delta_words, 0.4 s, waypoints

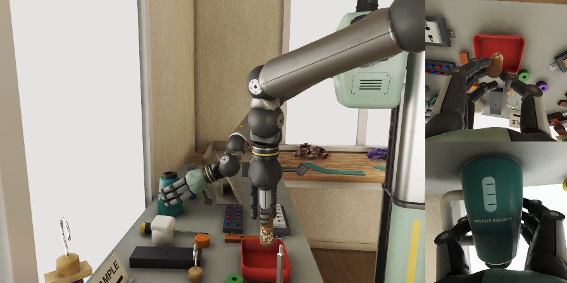R -152 365 1048, -88 45 12, -13 0 -99, 72, tips 0 -47 145, 23 46 146, 0 43 147, -23 36 146. L 121 302 710, 3 99 11, -11 11 -99, 20, tips 0 15 143, 23 -17 146, 0 -23 147, -23 -2 141. Base. Camera 436, 0 17 99, 100 0 0

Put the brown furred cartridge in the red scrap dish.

R right 0 tipaway 0 close 15t500542489i500470495m500472495r500481496 L left 4 down 41 away 1 tipaway 1 close 15t500475487i500520492m500528489r500501500 B500500500
